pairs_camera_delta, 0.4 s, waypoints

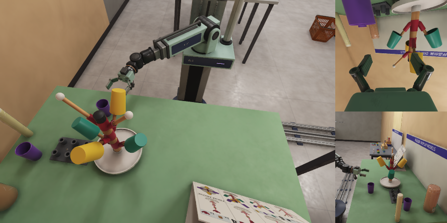R -267 -106 854, -39 81 -44, 92 32 -24, 94. Base. Camera 815, 2 -58 -82

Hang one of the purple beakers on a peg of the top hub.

position x=-43 y=-7 z=+45 rotation rx=+19.1 ry=+8.3 rz=-1.7 | base forward=+0 left=+0 turn_left=+0.0
